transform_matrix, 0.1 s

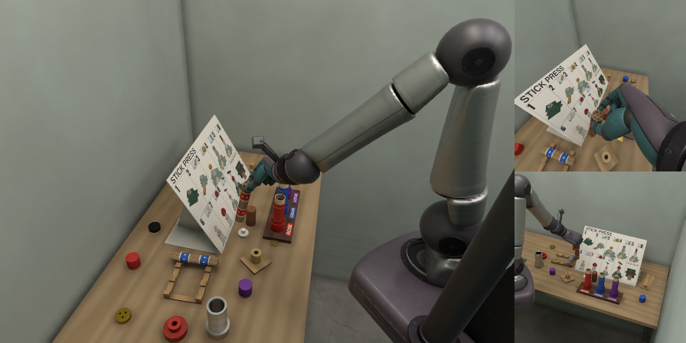R 463 255 270, 37 46 -80, 78 -62 0, 12, tips 15 28 124, 15 66 125, 7 44 67, -10 41 59, -22 40 53. Base. Camera -173 602 834, 70 -41 -58, -48 -88 4
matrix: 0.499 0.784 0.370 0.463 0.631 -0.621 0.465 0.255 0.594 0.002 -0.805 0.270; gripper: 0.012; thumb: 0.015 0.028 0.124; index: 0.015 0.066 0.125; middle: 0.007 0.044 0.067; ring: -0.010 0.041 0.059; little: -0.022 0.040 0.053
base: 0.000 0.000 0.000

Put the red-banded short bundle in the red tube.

matrix: 0.488 0.778 0.396 0.469 0.611 -0.628 0.482 0.189 0.624 0.007 -0.782 0.292; gripper: 0.000; thumb: 0.015 0.034 0.123; index: 0.015 0.060 0.124; ring: -0.010 0.041 0.060; little: -0.021 0.040 0.053
